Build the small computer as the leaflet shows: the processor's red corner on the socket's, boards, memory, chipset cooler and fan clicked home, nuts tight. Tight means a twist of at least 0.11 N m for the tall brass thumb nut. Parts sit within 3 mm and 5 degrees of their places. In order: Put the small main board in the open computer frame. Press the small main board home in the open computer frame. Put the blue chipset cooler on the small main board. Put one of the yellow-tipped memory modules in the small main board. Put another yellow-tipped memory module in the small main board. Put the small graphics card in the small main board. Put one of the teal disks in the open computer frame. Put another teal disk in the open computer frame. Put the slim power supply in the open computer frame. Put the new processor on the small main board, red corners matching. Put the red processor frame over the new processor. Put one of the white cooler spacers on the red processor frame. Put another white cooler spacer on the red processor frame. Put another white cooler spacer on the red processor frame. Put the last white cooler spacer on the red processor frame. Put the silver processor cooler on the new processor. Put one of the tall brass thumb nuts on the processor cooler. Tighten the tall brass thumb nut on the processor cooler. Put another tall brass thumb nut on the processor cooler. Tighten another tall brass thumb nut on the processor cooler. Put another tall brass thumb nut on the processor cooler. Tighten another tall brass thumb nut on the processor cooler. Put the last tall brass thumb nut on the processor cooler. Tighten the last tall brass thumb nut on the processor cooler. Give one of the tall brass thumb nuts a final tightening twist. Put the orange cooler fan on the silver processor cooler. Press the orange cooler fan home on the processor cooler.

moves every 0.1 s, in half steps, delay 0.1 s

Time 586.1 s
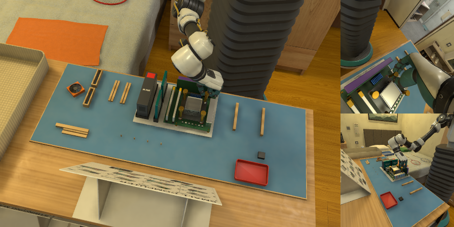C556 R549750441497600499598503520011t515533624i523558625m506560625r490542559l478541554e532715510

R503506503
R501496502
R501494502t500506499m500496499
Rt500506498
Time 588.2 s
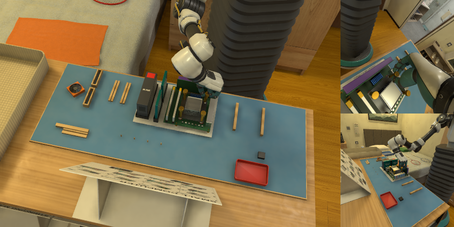C556 R549750441497600499598503520011t515533624i524558625m506559625r490542559l479540553e532715510

Rr499501498
Rt501511497m500493498l500501499
R503498503r500501498l500500499
Rt500512497l500500499
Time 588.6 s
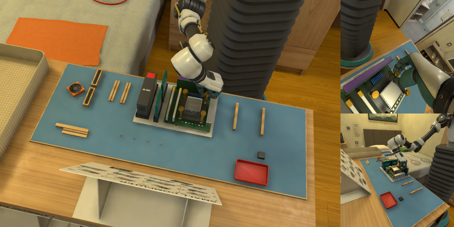C556 R549751440497600499598503520010t516534624i523558625m506559625r490543557l478542552e533715510

R504500505m500493497
Rt500513496i499495499
R504498505
R502498504t501515495i499494498m500492496
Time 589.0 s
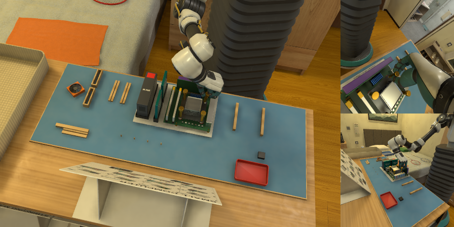C556 R549751441497600499598503520009t515534624i523557625m506559625r490543556l478542551e533715510

R500498504t501516494i499493497
hold
R499498503i499494498m500491496
hold
